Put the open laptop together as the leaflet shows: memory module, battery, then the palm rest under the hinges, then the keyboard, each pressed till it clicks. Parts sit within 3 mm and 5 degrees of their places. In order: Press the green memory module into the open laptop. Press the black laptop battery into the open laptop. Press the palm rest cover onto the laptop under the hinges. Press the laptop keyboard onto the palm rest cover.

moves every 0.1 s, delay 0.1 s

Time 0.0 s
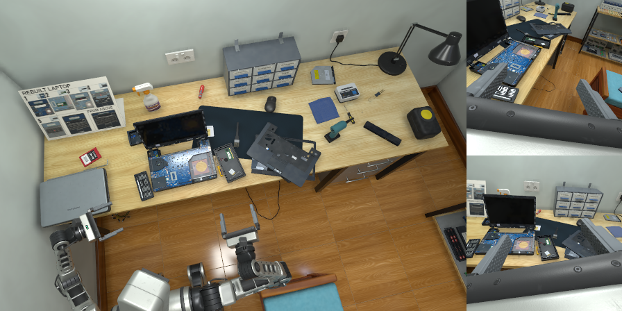C569 R508786308481516597593472523110e554840250 L385817308583531547547508412110e326860243

hold
L504499508498493500500
L510496520495483500500
L514493527494477499500
L514492528494475498500
L513493528493474498500
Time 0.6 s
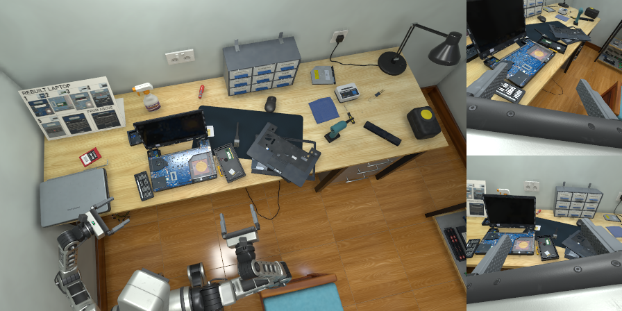C569 R508786308481516597593472523110e554840250 L390815318566535566571500429110e327855249

L513493528493474499500e517481529
L513493528493474499500e523479532
L513493527493474499500e526477532
L513493526494474499500
L513493526494475499500
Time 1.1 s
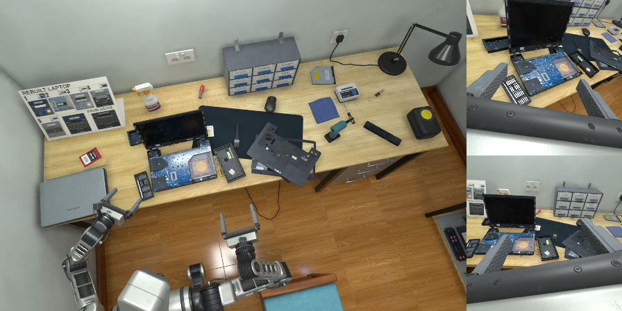C569 R508786308481516597593472523110e554840250 L397811332530544585595492470110e339843265

L513493525493475499500e531466525
L513494524493475499500e529458521
L509495517495481499500e520467513
L503498508498491500500e508482505
Le502497501
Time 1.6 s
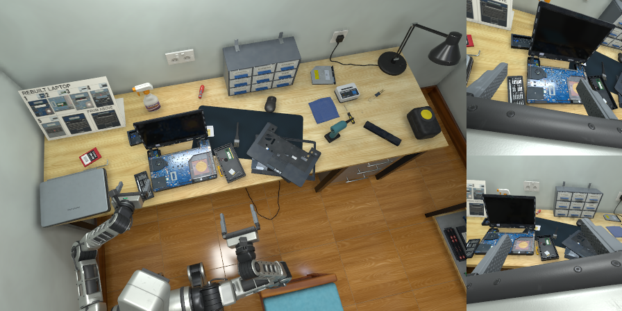C569 R508786308481516597593472523110e554840250 L402808342500552586599489506110e351828274

L500500500500500500500
hold
hold
B495500494
B484500479
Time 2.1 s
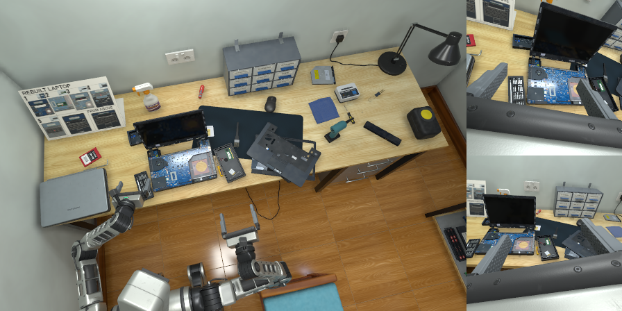C569 R508786308481516597593472523110e554840250 L402808342500552586599490507110e352827274

B472501463
R502499497 L502499498 B465501455
B468501459
B480501474
B496501488
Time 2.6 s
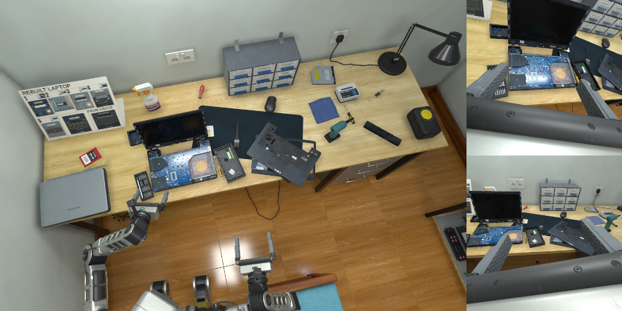C569 R524786282494516599595472510110e561840222 L424808330511552585599490493110e364827270

R498501503 L498501502 B511500488
R499501503 B523499475
R501501501 L501501501 B532499459
B540498446
L501501501 B547497437
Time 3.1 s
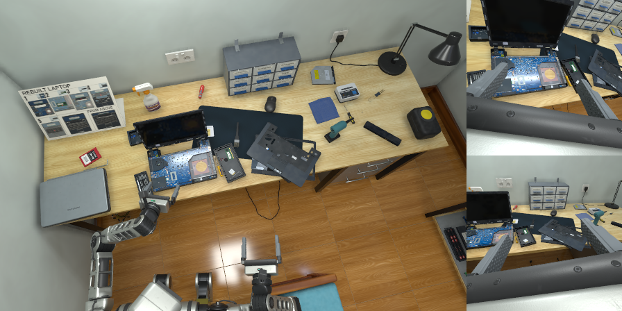C569 R532786283504516599596472501110e563840217 L436808341519552583598490484110e370827282

B552497430
R501500500 L501500500 B555497426
B556496425
B555496427
L501500500 B551496431
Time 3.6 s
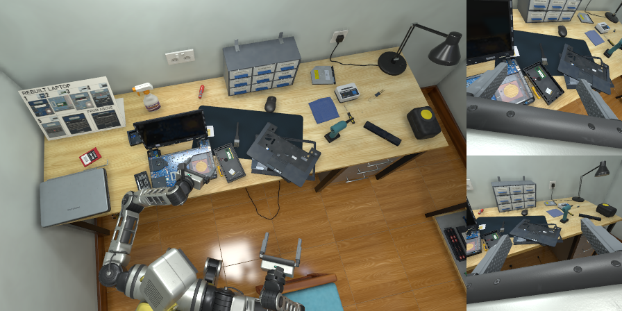C569 R556786283532516593592472473110e567840211 L482809366543552574589490456110e404827332

B545497439
B538498449
B529499461
R499500500 L498499500 B519499474
R499500500
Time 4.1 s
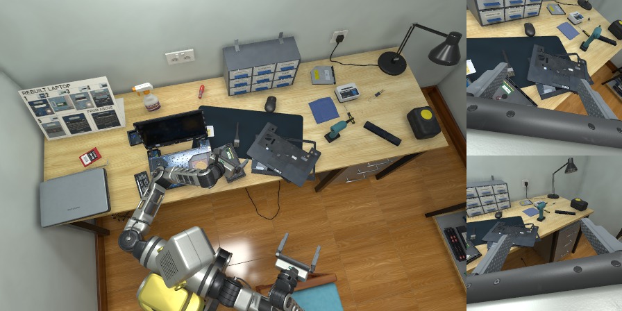C569 R570786279547516587586472458110e568840207 L511809374554552566581490442110e427827352

R499500501 L498499500
hold
hold
hold
hold
L496520510497489502486e495496502
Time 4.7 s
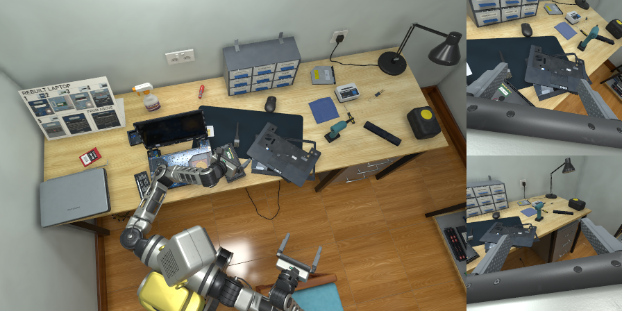C569 R570786279548516586586472457110e568840206 L512808374555552566580490441110e429827354

L493541521495478503471e493491503
L491549526494474504500e496488502
L490549525494474504486e502488500
Re500500500 L490548523494474504500e508488497
Re500501500 L490549522494474504485e513490495
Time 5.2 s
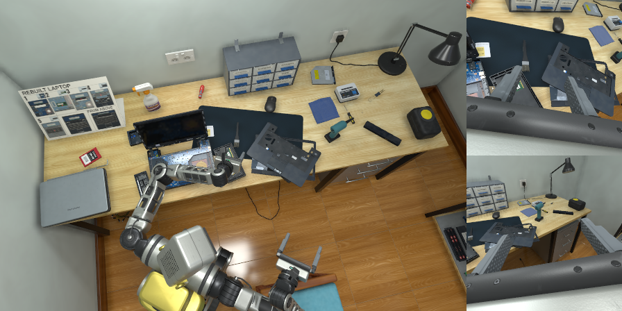C569 R570786279548516586586472457110e569840206 L508827384527560576596491473067e428823355

L490549522493474504500e518491492
L490548522493474503486e525494489
L491547521494474503500e531504485
L492543519494476503500e533514482
L495528511496485502500
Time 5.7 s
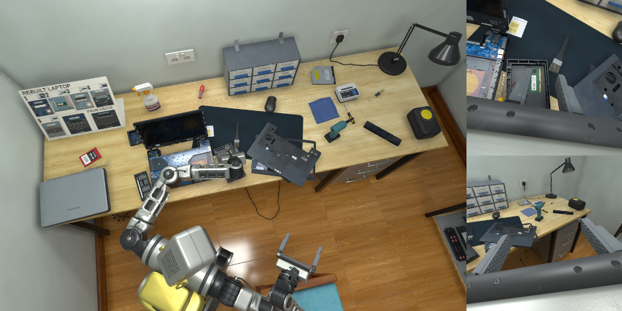C569 R571786279548516586586472457110e569840206 L503856397482569570596498527038e443822347

L498511503
hold
hold
L497515504
L495529508500500500497
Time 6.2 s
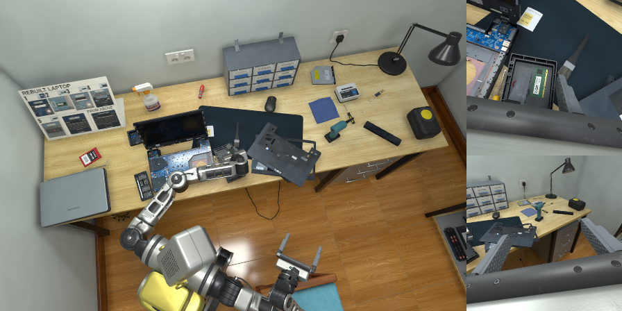C569 R570786279548516586586472457110e569840206 L502861399475571566594500535038e445823346

L495533509
L497527506
L498521503
L499515501
L500507500
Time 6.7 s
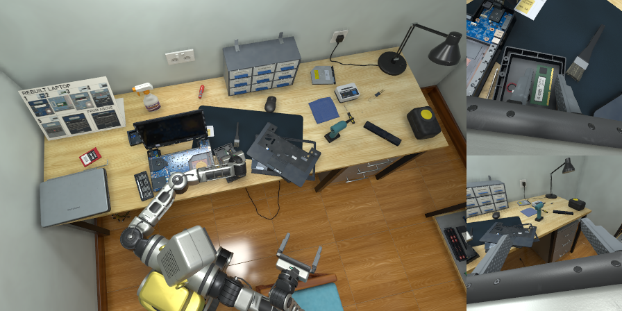C569 R571786279548516586586472457110e569840206 L500876402475571566594500535035e444831346

hold
hold
L500500500500500500490
hold
hold
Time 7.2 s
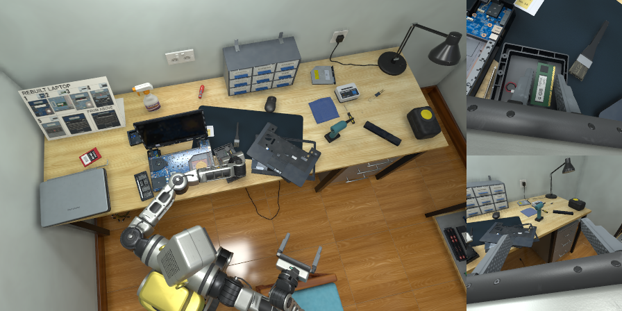C569 R570786279548516586586472457110e569840206 L500877402475571566594500535029e444831346

hold
L500500500500500500494
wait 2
L500484500
L499469499500502500500
L494467496500509500500
L488478494500516500500
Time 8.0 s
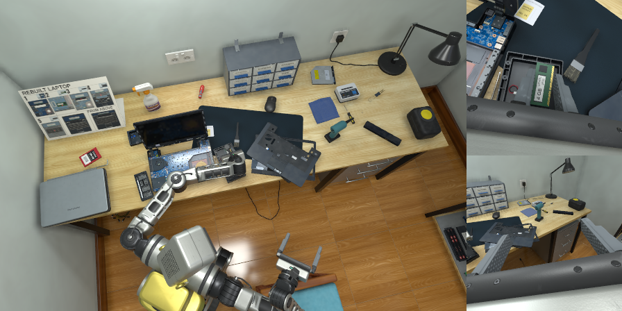C569 R571786279548516586586472457110e569840206 L499868402477571567595500533029e443828347

L483486491500522501500
L481490489499526501500
L479492487499528500500
L479493486499528500500
L480493485500528500500
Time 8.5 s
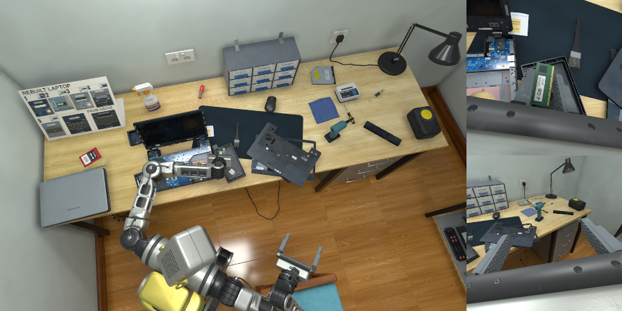C569 R570786279548516586586472458110e569840206 L489861395511571570599500484029e410823359

L480493485500528500500
L479493484499528500500
L478494483499528500500
L476496482500528500500
L472500480500528500500
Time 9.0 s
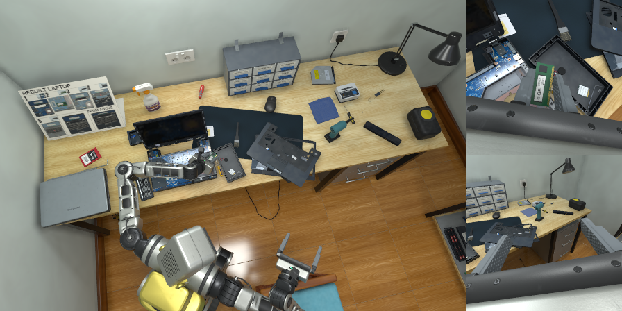C569 R571786279548516586586472458110e569840206 L478858387541571557581500441029e386823357

L468503477499526500500
L464507475499524500500
L460511474500523500500e446500464
L456515472500523500500e449497459
L454517471499523500500
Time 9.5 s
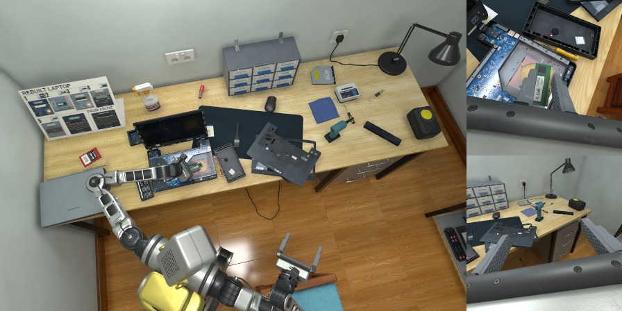C569 R570786279548516586586472457110e569840206 L459861375563571533546501411023e357824343

L458515473499521500500
L476509484499513500500
L493504495
hold
L500501500500500501503
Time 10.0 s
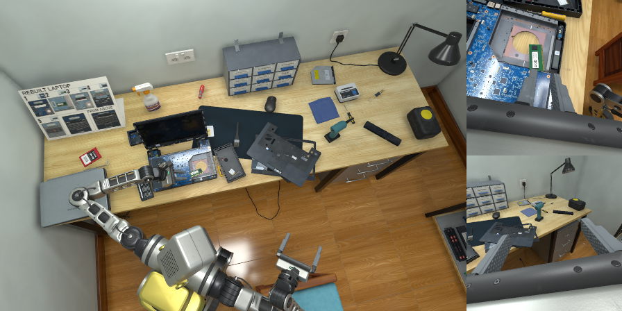C569 R571786279548516586586472457110e568840206 L446866366569571517524500403023e342823327

hold
hold
L509503506499496503503
L517507511498492506506
L522508513497490507500
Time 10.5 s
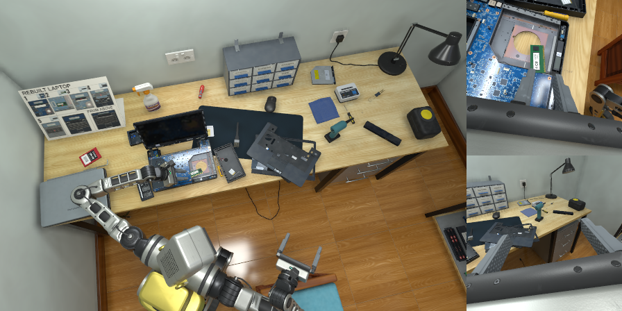C569 R570786279548516586586472457110e569840206 L448867367566573518527500404032e343823330

L521507514498490507504
L521506514498490507500
L519507513498491506500
L512504507499494504500
L504502502
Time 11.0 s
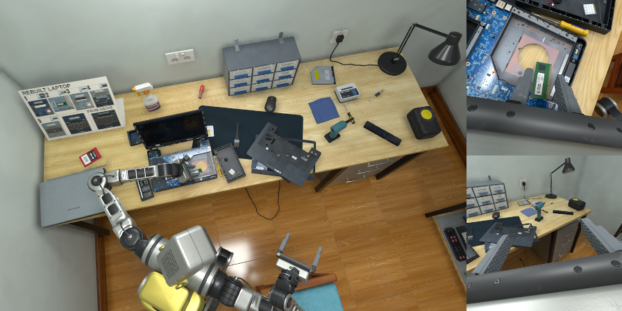C569 R571786279548516586586472457110e569840206 L459871374552581526544500410036e360825345

hold
hold
L501507501
L501513502499500499500
L501514501
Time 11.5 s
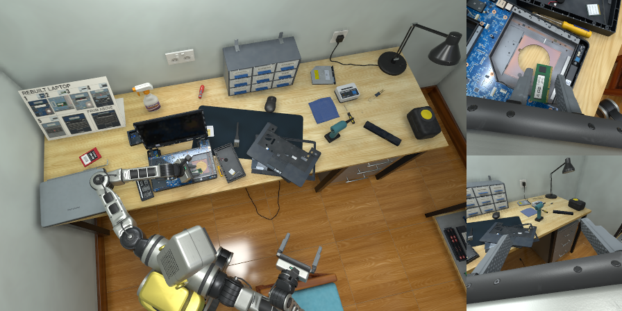C569 R570786279548516586586472457110e569840206 L460873375552582526544500410036e360825346

L501511501
L500506500
L500502500
hold
L500500500500500500488
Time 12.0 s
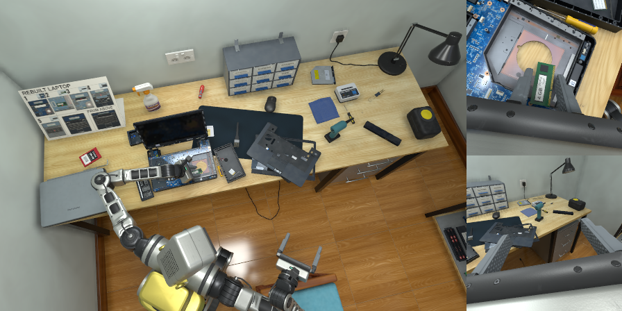C569 R570786279548516586586472457110e569840206 L460876375552581525544499410036e360827346

hold
hold
hold
L500500500500500500493
hold
L500500500500500500504
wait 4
L499491500
L498482499501501500500
L492482494501504498500
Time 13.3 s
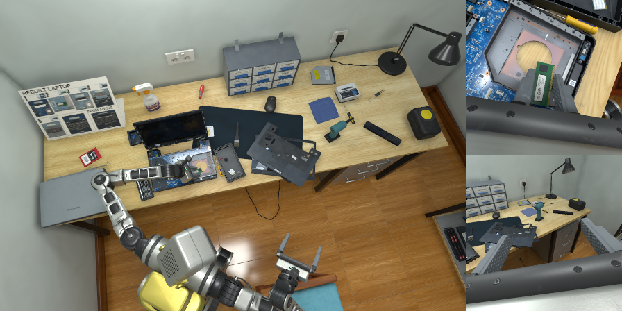C569 R570786279548516586586472457110e569840206 L460875375552581525544499410029e360827346

L485488490502507495500
L480492487502509493500
L477494485502511493500
L476495484502511493500
L477496485502510493500
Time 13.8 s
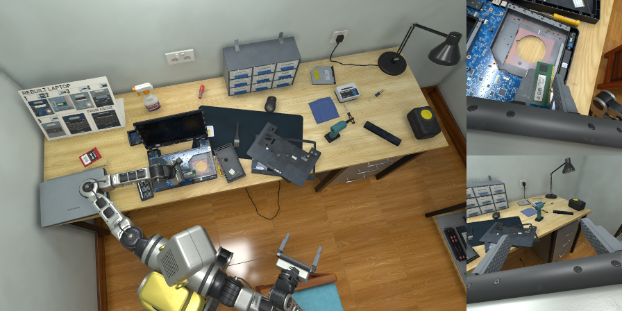C569 R571786279548516586586472457110e569840206 L450868369564575520530499405029e345824332

L486498490502507495500
hold
hold
hold
L499510500
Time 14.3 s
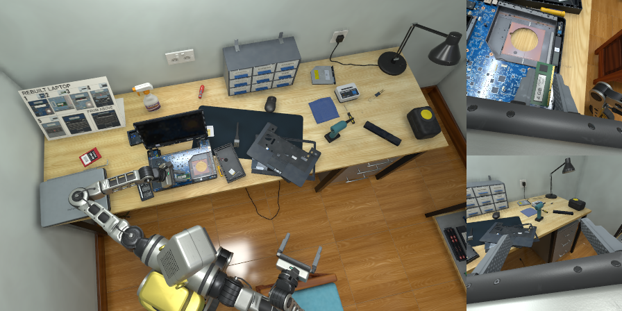C569 R571786279548516586586472457110e569840206 L445867365569570516522500403029e341823327

L499519500499499501500
L500519501
L500513500
L500506500
L500502500500500500510
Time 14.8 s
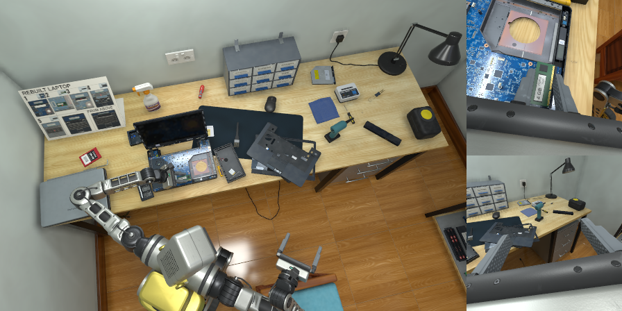C569 R570786279548516586586472457110e569840206 L445874365569571516523499403029e342825328

L499502500500500501505
L500501499500500501493
L499498500
L499494501500500500482
L499494500
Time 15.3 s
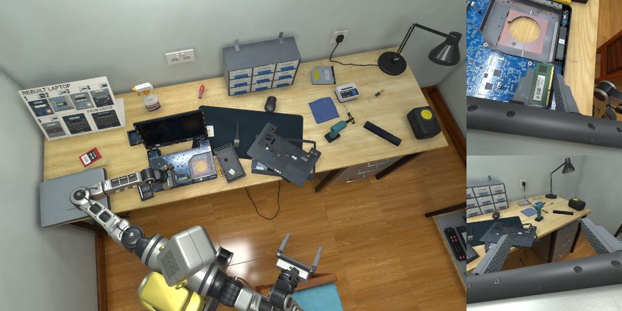C569 R570786279548516586586472457110e569840206 L445874365568571516523499403017e342824327

hold
hold
L500500500500500500486
hold
hold
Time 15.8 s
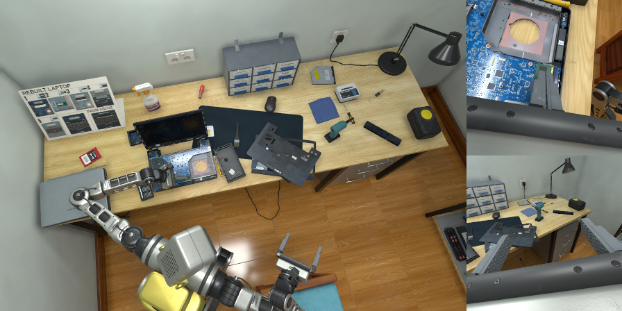C569 R571786279548516586586472457110e569840206 L445873365569571516523499403000e342824327

L500503500
L500505500
L500507500
L500506499
L500504499
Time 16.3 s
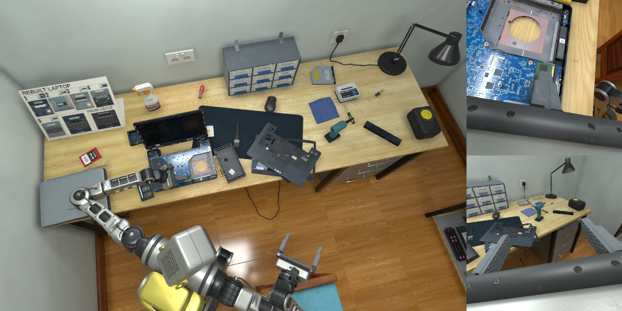C569 R570786279548516586586472457110e569840206 L445874365569571516523500403000e342824327

hold
hold
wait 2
L500490501
L499475501500500501510
L497461503500501501507
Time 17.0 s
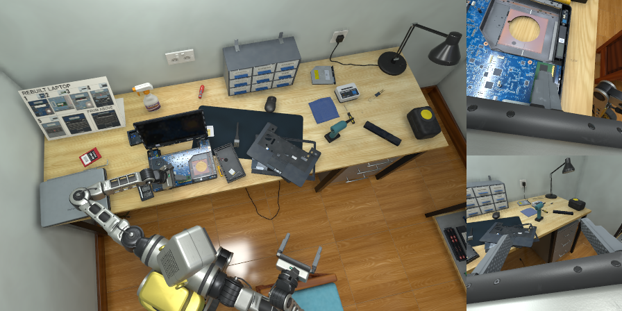C569 R570786279548516586586472457110e568840206 L444873365569571516523499403000e342824327

L493457506500503501509
L490454510500504502500
L488452512499504502516
L488450512499504502500
L487451512500505502508
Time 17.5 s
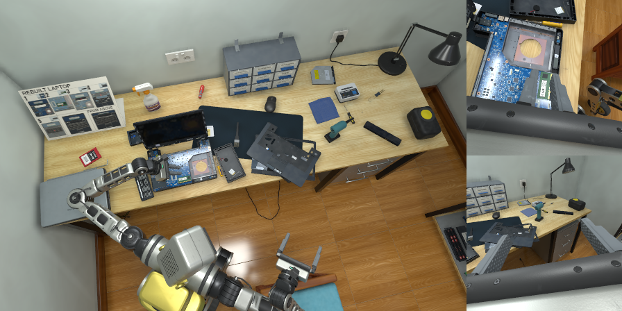C569 R570786279548516586586472457110e569840206 L440850369567573513519500402020e341822327

L487451512500505503500e510490512
L487451513500504503507e513488515
L488451513500504502500e515488517
L487452512500504502508e518485518
L487451512500504503500
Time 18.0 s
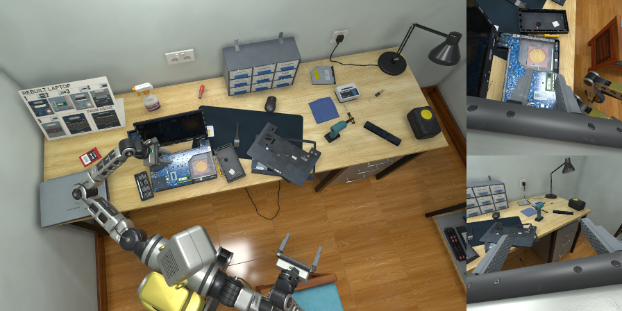C569 R571786279548516586586472457110e568840206 L433821376565576506510500400043e349815336

L487451512500504503508
L488451513499504502500
L487451513500504502507
L487451513500504503500
L488454513500504503508e531463507
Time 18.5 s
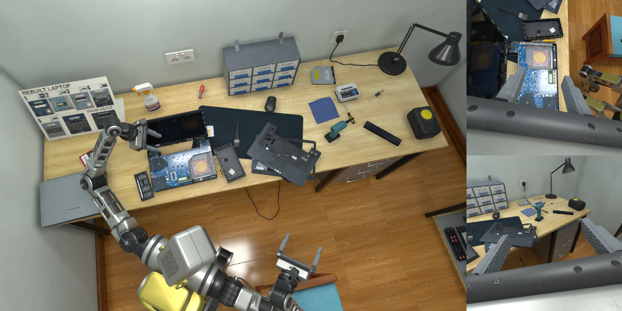C569 R570786279548516586586472457110e569840206 L426797382562578501502500400058e360805343

L492465510500503502500e523466500
L494476506500502502500e515471495
L496483506e510473491
L496484505500501501500e510470488
L496483505500502501500e514468484
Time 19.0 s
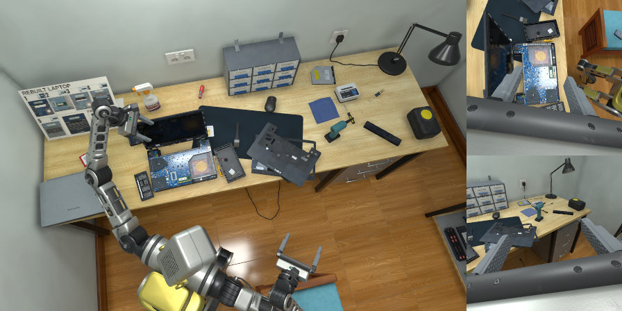C569 R570786279548516586586472457110e569840206 L422779387559581497497499400066e371788343

L495485504501501500500e512473487
hold
hold
L500501501
hold
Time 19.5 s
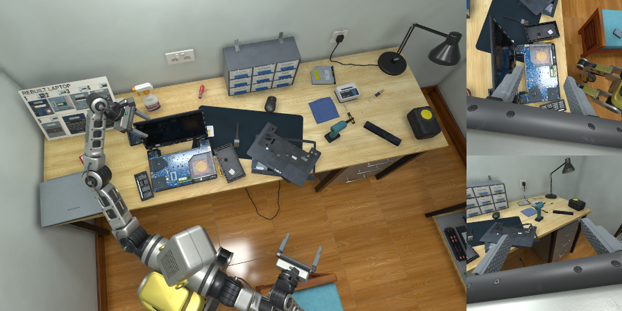C569 R570786279548516586586472457110e569840206 L420774388559581497495500400066e375778338

hold
R500502500 L500502500
R500508500e500508500 L500509500e500508500
R500517500e500517500 L500517500e501517500
R500524500e500524500 L500524500e499523500
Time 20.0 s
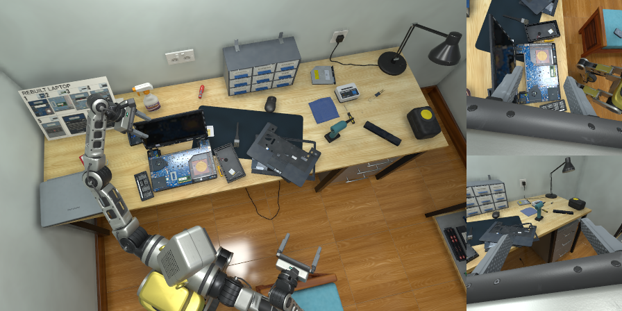C569 R570790279548516586586472457110e568844206 L420778388559581497495499400066e375782338

R500527500e499528501 L500527500e495525500
R500526500e499526501 L500526500e496524500
R500523500e500523500 L500523500e499523500
R500520500e501519499 L500520500e502521500
R500515500e502513498 L500515500e508517500
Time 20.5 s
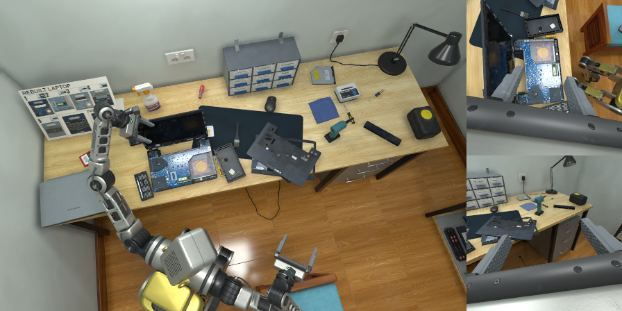C569 R571803279548516586586472457110e568857206 L420791388559581497495500400066e374795338

Le507508500
hold
hold
hold
hold
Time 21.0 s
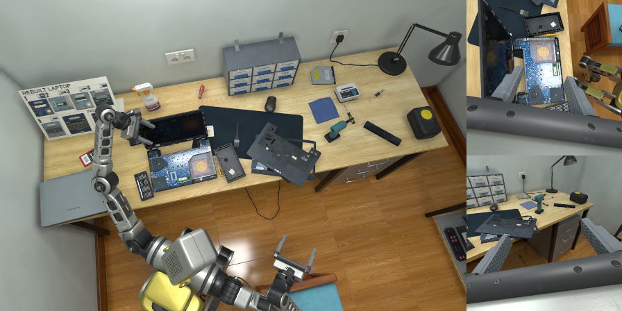C569 R570805279548516586586472457110e569859206 L420792388559581497495500400066e376796338

hold
B504500495
B511500485
B519500474
B527499464
L501501501 B534498454
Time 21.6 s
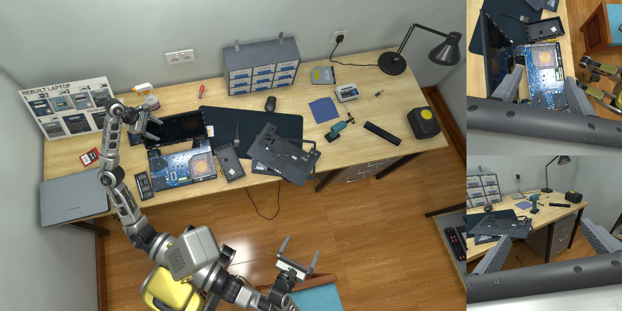C569 R574805277553516584584472453110e569859205 L430792394559581494490500401066e381797345

R501501500 L502501501 B541498445
B546498438
R500500499 L501500500 B551497432
B554496426
B557496422
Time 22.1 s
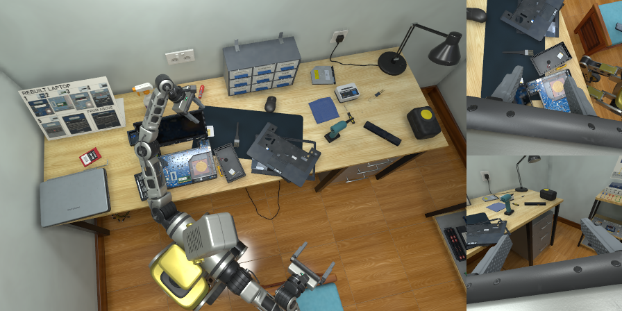C569 R592805266572516568569472433110e569859198 L483792416555581479465499406066e425797382

L501500500 B559496420
B559495420
B559495420
B557496422
B554496425
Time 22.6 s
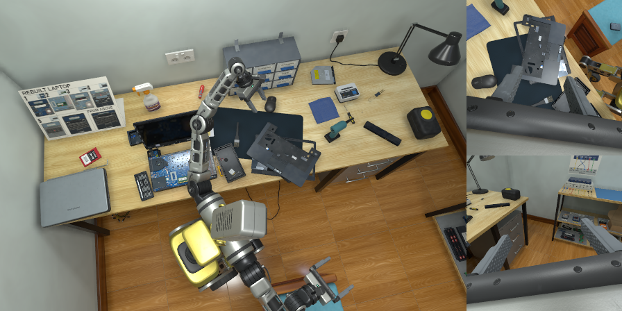C569 R610805248588516544547472416110e566859190 L549792424546581464439499421066e484796408

B551497431
B546497437
L499500500 B541498445
R500500500 B534498453
B527499462
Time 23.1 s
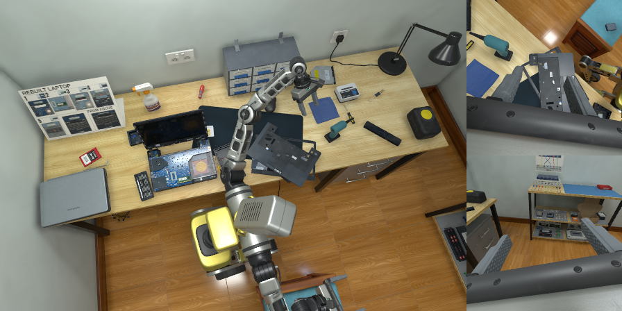C569 R619805232596516523527472408110e563859184 L599792416537581454423499436066e531796416

L499500501 B520500472
B512500484
R500500501 L498500502 B506500494
B507500499
B516500500
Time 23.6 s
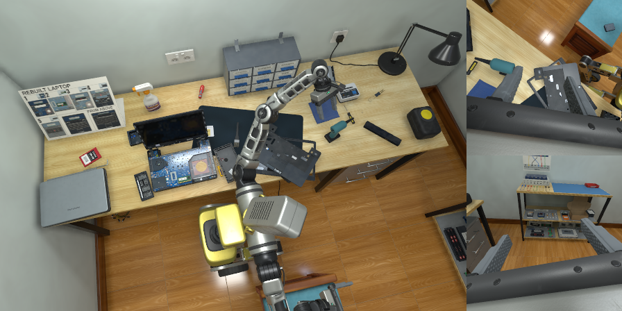C569 R620805228597516517521472406110e562859183 L610792413535581452419499441066e543797416

B528500499
B539500498
B548500497
B556500497
R501500500 B562500497
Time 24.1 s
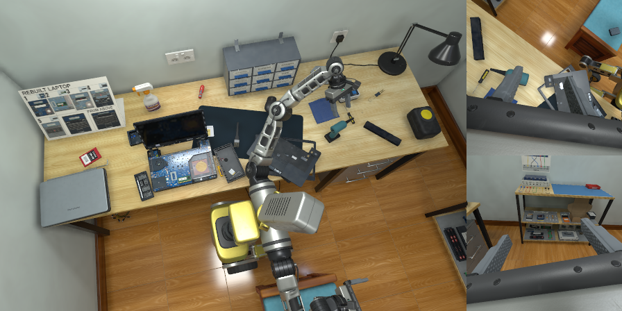C569 R641805232597516517521472406110e583859188 L632792417534581452419500441066e565797421

B566500497
B568500496
B567500496
B565499497
B562499497
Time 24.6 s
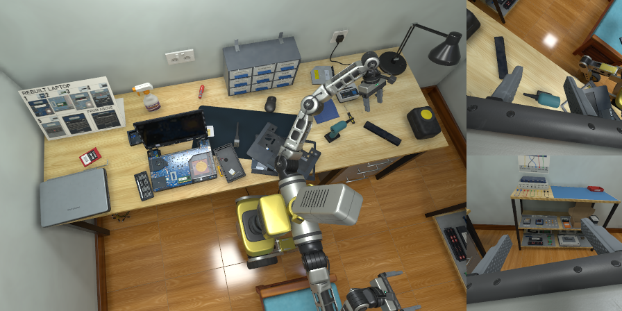C569 R672805237597516515520472406110e610859193 L666793423534581452418499442066e595797427

R500500500 B557500497
B549500497
B540500498
B530500499
B519500499
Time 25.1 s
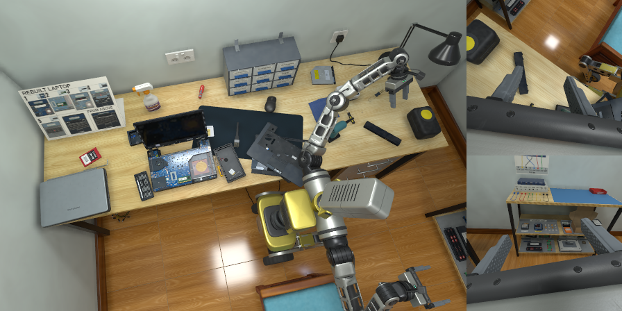C569 R698805241598516515519472406110e637859198 L693792427533581451418499443066e624797432

B508500499
hold
hold
hold
hold
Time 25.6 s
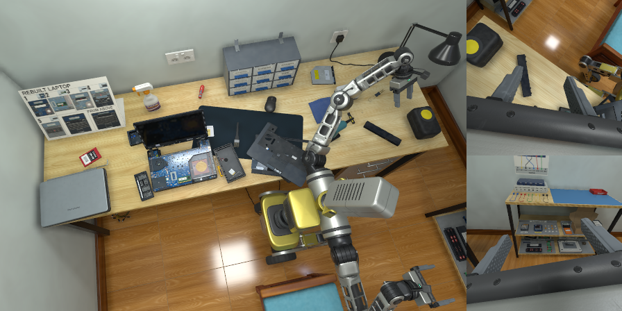C569 R701805242598516514518472406110e642859199 L696792428533581451418499443066e629797433

L505520501500497500500
L510540502500493500500
L512550503500492500500
L512549502500492500500
L512549502500492500500
